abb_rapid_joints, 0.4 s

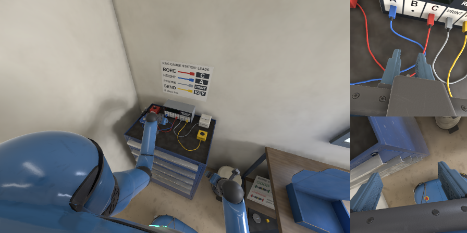R joints -27 -11 132 -2 -93 -140, 407 -60 69, 43 17 -89, -18 -95 -27, 94. L joints 22 19 96 13 -74 -17, 657 398 107, 68 4 -73, 6 -100 0, 28. Torso joints 796. Base. Camera 106 37 767, 66 32 -68, 44 -90 0
T_ROB_R: MoveAbsJ [-26.9,-11.1,131.7,-2.4,-93.0,-140.0], vmax, fine, tool0;
T_ROB_R: g_MoveTo 94.0;
T_ROB_L: MoveAbsJ [22.1,19.1,95.9,13.1,-73.7,-17.4], vmax, fine, tool0;
T_ROB_L: g_MoveTo 27.8;
Set_torso [796.3];
Set_base [0.0,0.0,0.0];

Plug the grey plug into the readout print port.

T_ROB_R: MoveAbsJ [-26.9,-11.1,131.6,-2.4,-93.0,-140.1], vmax, fine, tool0;
T_ROB_L: MoveAbsJ [32.1,16.6,102.1,19.2,-79.8,-25.1], vmax, fine, tool0;
Set_base [0.0,-0.1,0.0];
